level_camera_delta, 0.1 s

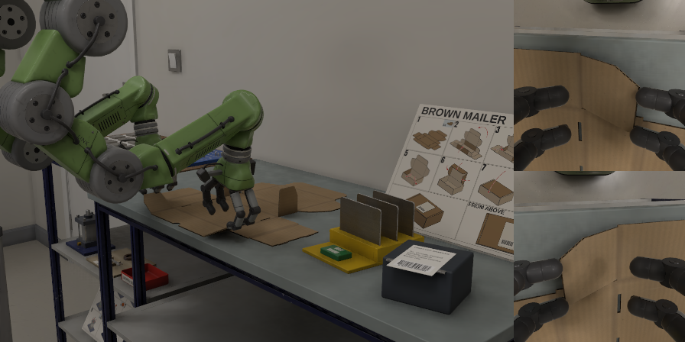R -69 422 1313, -16 97 19, -62 -25 74, 50, tips 18 -35 131, 18 31 130, -18 31 130, -18 -34 131. L -253 422 1534, 17 97 -19, -62 25 75, 50, tips 18 35 132, 18 -31 131, -18 -31 131, -18 34 131. Base. Camera 462, 0 23 97, 100 1 0

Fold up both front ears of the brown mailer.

R488485512504500504491t500509498i500500500m500500500r500507499 L510485487495500497491t500490498i500500500m500500500r500493498 B500500500
